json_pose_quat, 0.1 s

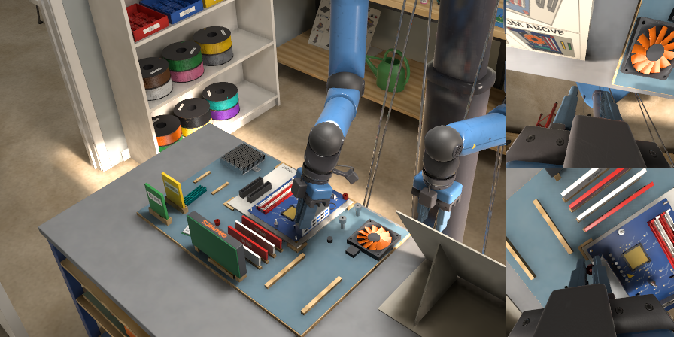R 482 -34 85, 28 -10 -95, -39 -92 -2, 13. L 290 193 85, 0 -1 -100, 1 -100 1, 38. Base. Camera 1231 686 1088, -51 -59 -63, -71 70 -9
{"right": {"position": [0.482, -0.034, 0.085], "rotation": [0.020, 0.968, -0.200, 0.150], "gripper": 0.013}, "left": {"position": [0.290, 0.193, 0.085], "rotation": [0.003, 1.000, 0.007, -0.002], "gripper": 0.038}, "base": [0.000, 0.000, 0.000]}

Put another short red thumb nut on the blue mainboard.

{"right": {"position": [0.495, -0.040, 0.081], "rotation": [0.003, 0.982, -0.058, 0.177], "gripper": 0.006}}
